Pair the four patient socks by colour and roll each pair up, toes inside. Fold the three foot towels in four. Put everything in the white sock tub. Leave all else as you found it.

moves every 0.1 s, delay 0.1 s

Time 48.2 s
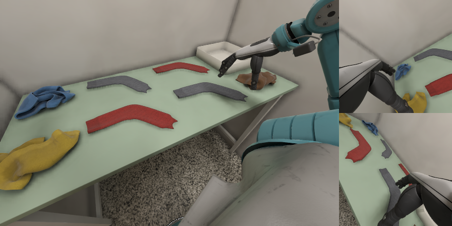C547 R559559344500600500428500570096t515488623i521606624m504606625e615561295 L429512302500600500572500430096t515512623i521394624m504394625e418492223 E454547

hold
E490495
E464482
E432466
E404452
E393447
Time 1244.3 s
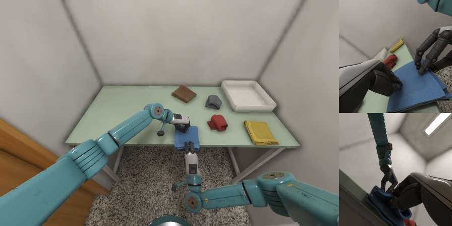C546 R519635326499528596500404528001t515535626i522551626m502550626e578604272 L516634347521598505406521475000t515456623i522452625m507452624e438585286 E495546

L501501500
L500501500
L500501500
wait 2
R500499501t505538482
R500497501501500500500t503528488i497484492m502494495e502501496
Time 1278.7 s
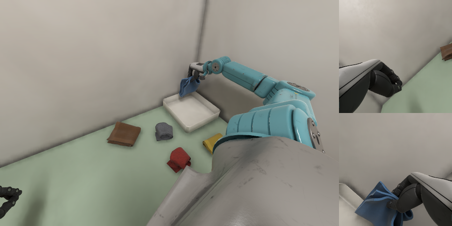C544 R530591423479592534451460578004t516530626i521550626m502549625e590558326 L389600271474585546541552425000t514458623i522450625m504450625e416597163 E448544

hold
hold
hold
hold
hold
hold
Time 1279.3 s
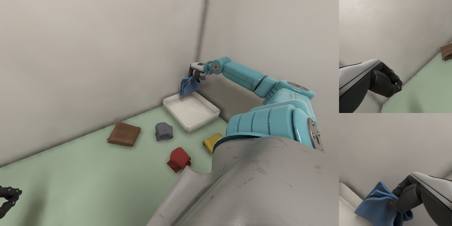C544 R531591423479592534452460578004t516530626i521550626m502549625e589558326 L389601271474585546541552425000t514458623i522450625m504450625e416597163 E448544

R500500499
hold
hold
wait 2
R500502502
R499504504
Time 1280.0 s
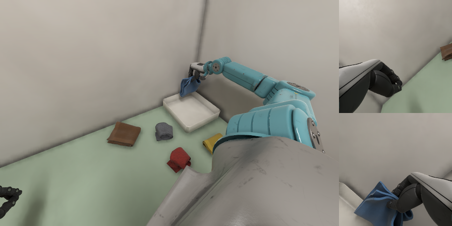C544 R531591423479592534452460578004t516530626i521550626m502549625e590558326 L389601271474585546541552425000t514458623i522450625m504450625e416597163 E448544

R499508506e497492506
R499511507e497487507
R499514507e496486508
R498515506501500501500e495488508
R499517504e495487508
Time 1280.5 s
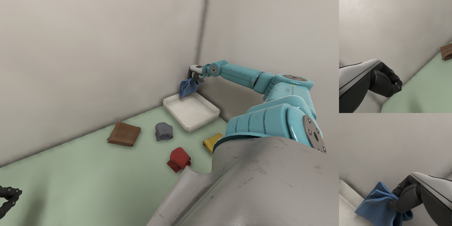C544 R530596427479591534451460578004t516530626i521550626m502549625e588553329 L389601271475585546541552425000t514458623i522450625m504450625e416597163 E448544

R500518502e495489507
R500519500501500500500e495491507
R500518500e495493505 Li499503499
R501516498502500501500e497496503
R503513495e500498500
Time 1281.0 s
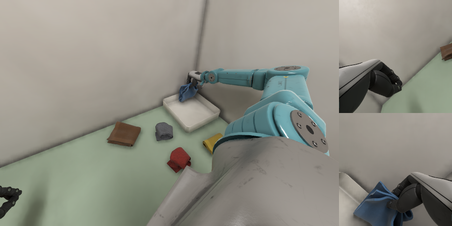C544 R530606427478591536452458577004t516530626i521550626m502549625e585548333 L389600271475585546541552425000t514458623i522450625m504450625e416597163 E448544

R506511491501500501500e504496497 Le501500500
R508510487501500501500e506492496 Le501501500
R509510486502500501500e506491495 Le501501500
R509510486502500501500e507494495
R508511487502501501500e505496496 Li500502499e497499499
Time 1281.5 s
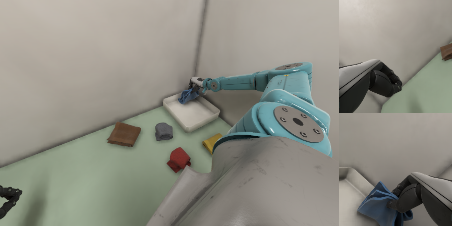C544 R533612422476589538452455575004t516530626i521550626m502549625e587545332 L389601272475585546541552425000t514458623i521450625m504450625e416598163 E448544

R508512487e504496498
R507513488501500501500e502496499
R506512489502499501500e501496500
R507513489502500501500e499498502 Li500502500
R507514490501500501500e498498502
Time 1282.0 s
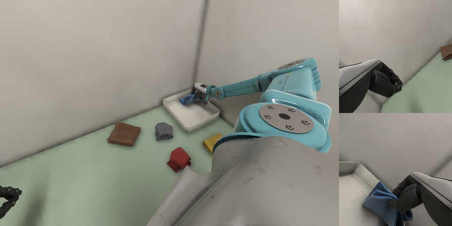C544 R538618415475588541453452574004t516531626i521550626m502549625e589543330 L389600271474585546541552425000t514458623i522449625m504450625e416597163 E448544

R506514490501500501500e497499504
R506514490502500501500e496499506
R505515491502500501500e494500506
R504516492502500501500e492502508 Li499503499
R504515494502500501500e491503508
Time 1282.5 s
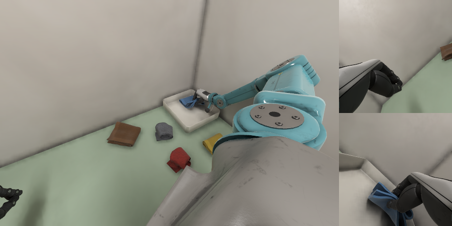C544 R540626411473586543454449573004t516531626i521551626m502549625e586542332 L389601271475585546541552425000t514458623i522450626m504450625e416597163 E448544

R504514495e491504508
R503511496501500501500
R501508497 Lt502497500
hold
hold
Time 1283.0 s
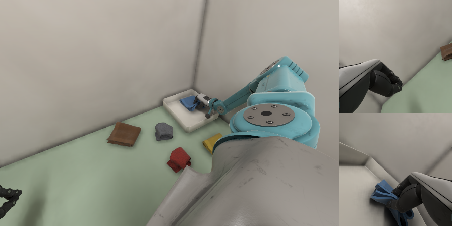C544 R542632408471585545455447572004t516531626i521550626m502549625e582544336 L389601271474585546541552425000t514459624i522450626m504450625e416597163 E448544

R501500500 Lt501498499i500502499
hold
hold
hold
R499501502
R499501503t502531488i498483492m502495496
